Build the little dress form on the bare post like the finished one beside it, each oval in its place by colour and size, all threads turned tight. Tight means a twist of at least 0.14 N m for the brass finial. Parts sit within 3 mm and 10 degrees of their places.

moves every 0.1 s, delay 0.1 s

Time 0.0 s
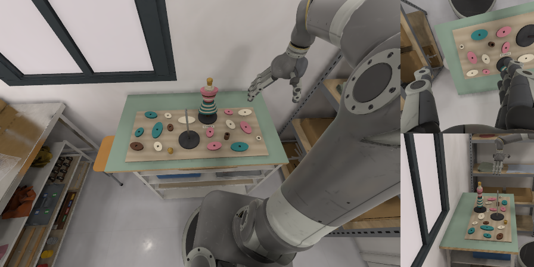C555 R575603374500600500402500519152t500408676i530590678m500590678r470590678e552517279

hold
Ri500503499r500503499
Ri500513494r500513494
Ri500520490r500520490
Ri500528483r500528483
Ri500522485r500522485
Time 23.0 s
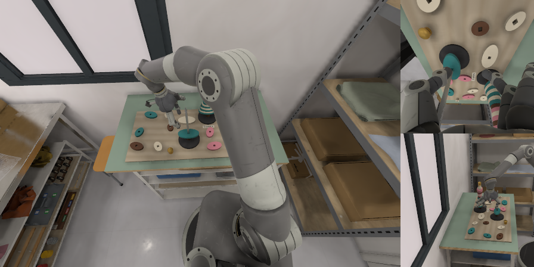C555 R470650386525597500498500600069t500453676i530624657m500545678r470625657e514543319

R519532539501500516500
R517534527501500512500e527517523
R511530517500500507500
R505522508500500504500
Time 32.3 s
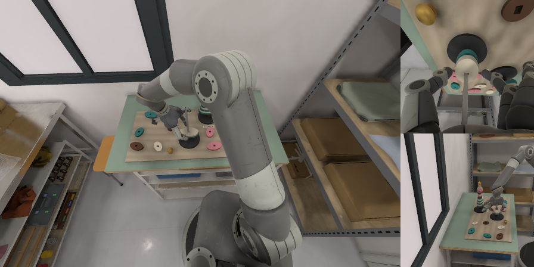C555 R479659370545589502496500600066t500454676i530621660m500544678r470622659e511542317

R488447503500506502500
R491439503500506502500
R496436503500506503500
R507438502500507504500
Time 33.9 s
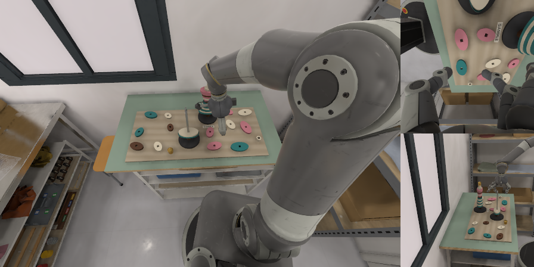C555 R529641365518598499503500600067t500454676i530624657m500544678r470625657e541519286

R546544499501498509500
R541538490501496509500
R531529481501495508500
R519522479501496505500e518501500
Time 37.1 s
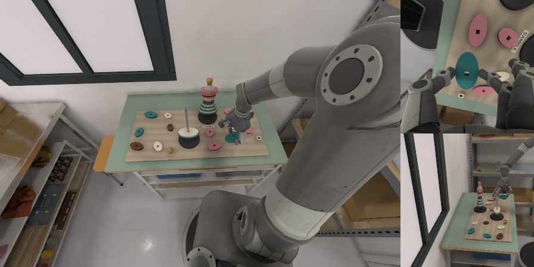C555 R538652360500600501458499591051t500461676i530596675m500535678r470597675e548518285

R459459511500485500500
R462457514499488501500
R465456516499491501500
R467455517499494500500
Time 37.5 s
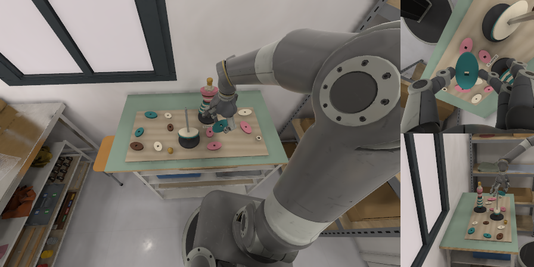C555 R522636365500600501441500581051t500461676i530594676m500535678r470596676e545518282

R468454518500496500500
R467455518500497500500
R465457516
R459465510
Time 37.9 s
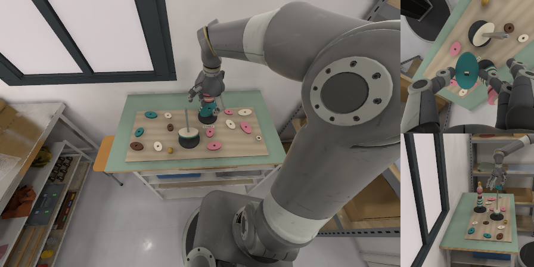C555 R507615372500600500435500576051t500461676i530594676m500535678r470596676e543518284

R455476503500501501500
R459493495500503500500
R468507489500504500500
R479512489
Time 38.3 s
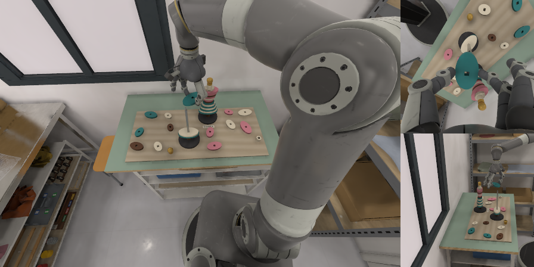C555 R489605374500600500436500577051t500461676i530594676m500535678r470596676e539520290

R489510492500501501500
R496506497
hold
R500500500
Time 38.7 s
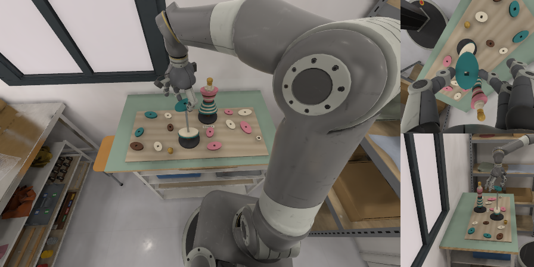C555 R482609370500600500438500579051t500461676i530594676m500535678r470596676e537520290

hold
R500500500
R501503499
R502506498
R501508499
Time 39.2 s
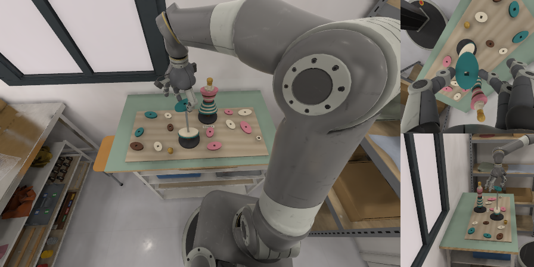C555 R482609370500600500438500578051t500461676i530594676m500535678r470596676e537520290

R500510500500501500500
R500511500
R500511500
R500508500
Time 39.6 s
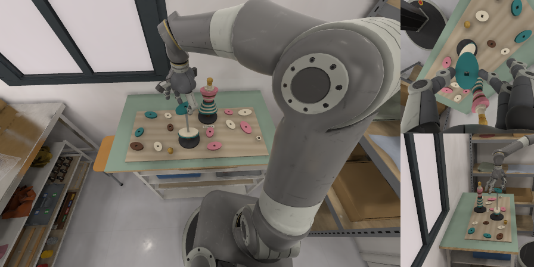C555 R483614370500600500439500579051t500461676i530594676m500535678r470596676e537521291

R500505500500501500500
R501505500500510500500
R501504500500521500500
R501502500500531500500
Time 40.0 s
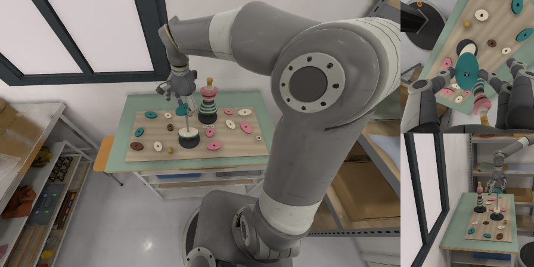C555 R483616370500600500444500583051t500461676i530594676m500535677r470596676e537521291

R501502500500536500500
R501503500500530500500
R501504499500520500500
R501507499500510500500
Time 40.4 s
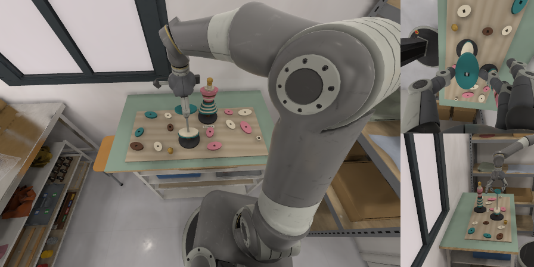C555 R483616370500600500488500599051t500461676i530594676m500535677r470596676e536521291

R500509500500503499500
R499512500500500496500
R499513500500499492500
R498516500500499488500
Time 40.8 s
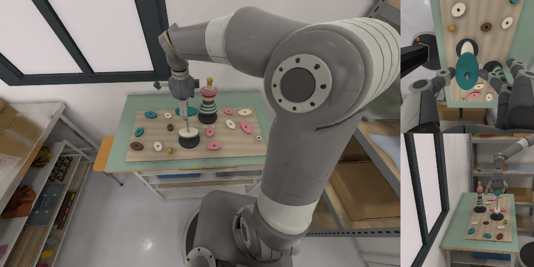C555 R483621370502600500497500600051t500461676i530594676m500536678r470596676e535521292

R498519499501500485500
R498521500501500484500
R498521500501500485500
R498521499500500486500
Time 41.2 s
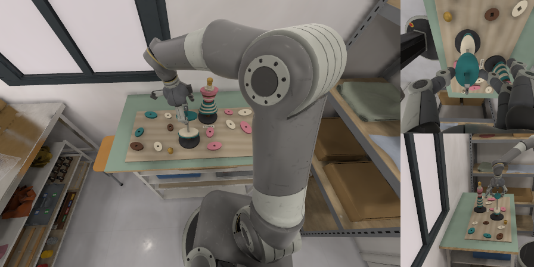C555 R482629370523597501497500600051t500461676i530594676m500535678r470596676e527526300

R498521499500500486500
R498521499501499489500
R499522500501499492500e487513515
R500528500500500496500
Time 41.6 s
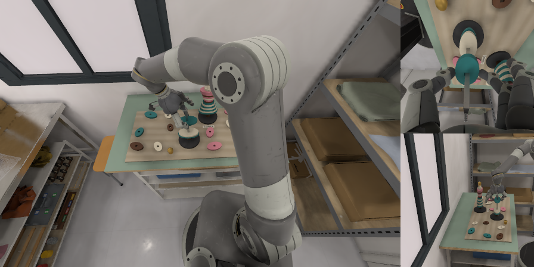C555 R482638370542591501496500600051t500461676i530594676m500536678r470596676e518533307

R501535500
R501533499
R501527499
R501520499
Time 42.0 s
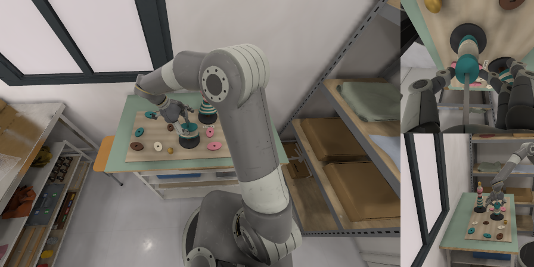C555 R482652370546589501497500600051t500461676i530594676m500536678r470596676e514538314

R500514500
R500508500
R501505500t500506499m500491498
R500503500t500502500m500497500
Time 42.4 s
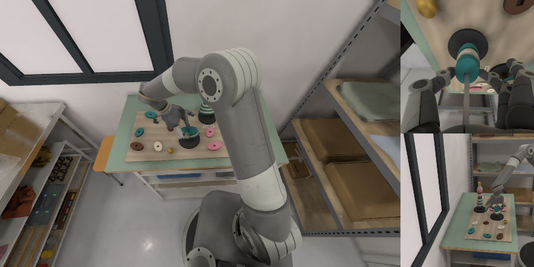C555 R482659370545589501496500600051t500461676i530594676m500536678r470596676e513541316

R500502500t500499500m500501500
Rt500498500m500502500
Rt500497500m500503500
Rt500496500m500504500
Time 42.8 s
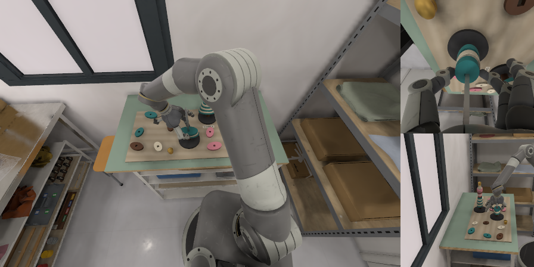C555 R482660370545589501497500600054t500460676i530594676m500537678r470596676e513541317

Rt500495500i500514493m500505500r500514492
Ri500520489r500517490
Rt500498500i500517490r500516490
R498498500i500515490r500516489
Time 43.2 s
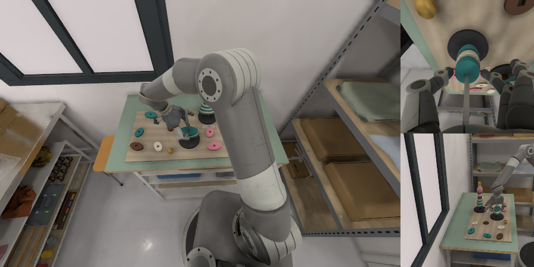C555 R482660370545589501497500600063t500456676i530605671m500542678r470606671e513541317

R494494500i500511492r500513490
R488487503i500509493
R483477507i500506495r500504497
R480466513500501501500r500505496
